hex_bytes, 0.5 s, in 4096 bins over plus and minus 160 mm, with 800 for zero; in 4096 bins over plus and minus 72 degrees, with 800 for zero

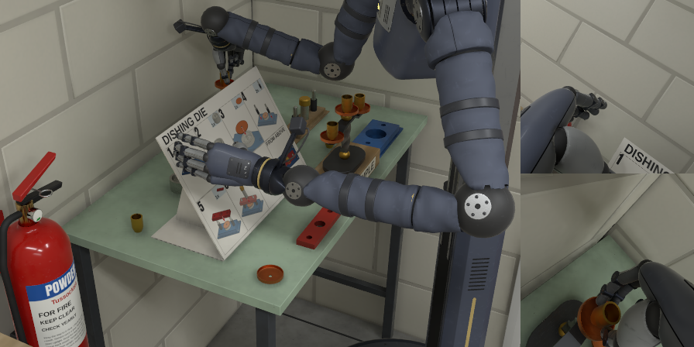R -111 823 1886, 0 100 0, 23 0 97, 20, tips 3 30 122, 25 63 124, 6 67 125, -9 40 58, -22 41 52. L -108 686 1261, -42 18 89, 88 32 35, 96, tips 15 12 123, 21 -106 124, 4 -106 125, -13 -107 122, -28 -104 102. Base. Camera 989, -1 51 86, 100 2 0

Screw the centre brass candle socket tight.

8017FC7EA800800800A868827BD81C7F685B8117FD81A7FF8017F682D80F7DF838800800800800800800000800800800800800800800800800800800800800800800800800800
